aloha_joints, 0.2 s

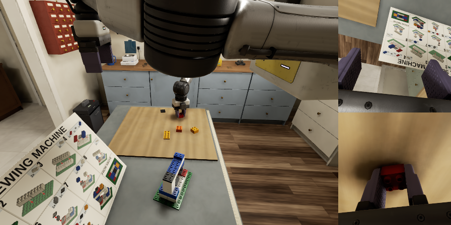R joints 41 66 -86 110 54 -60 -52, 341 -360 29, 0 0 -100, -96 -26 0, 31. L joints 93 14 -78 70 88 -103 56, 614 49 442, 0 0 -100, 0 100 0, 94. Torso joints 480. Base. Camera 437 516 549, -3 -86 -50, -100 3 0
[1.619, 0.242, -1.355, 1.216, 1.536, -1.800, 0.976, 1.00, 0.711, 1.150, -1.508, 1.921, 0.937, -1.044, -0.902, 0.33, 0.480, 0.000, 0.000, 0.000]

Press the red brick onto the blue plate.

[1.621, 0.241, -1.355, 1.215, 1.537, -1.801, 0.975, 1.00, 0.740, 1.134, -1.508, 1.971, 0.934, -1.100, -0.845, 0.00, 0.479, 0.000, 0.000, 0.000]
